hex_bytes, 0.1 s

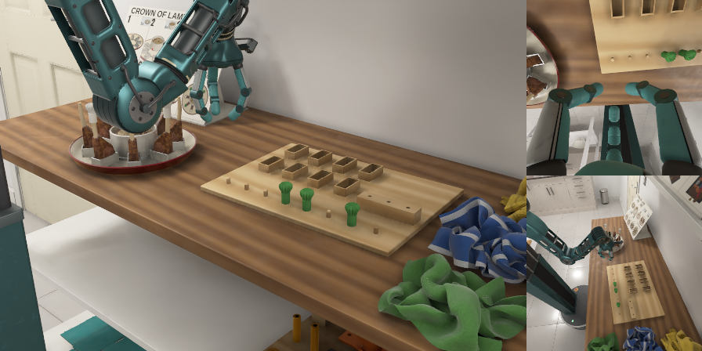R -91 382 1192, -2 100 -7, 28 -6 -96, 40, tips 0 -28 152, 24 14 153, -25 14 153. Base. Camera 1415, 0 40 92, 100 1 0

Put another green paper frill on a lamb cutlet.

8FD9088798247FD81EBAE800800800800800800800800800800800800
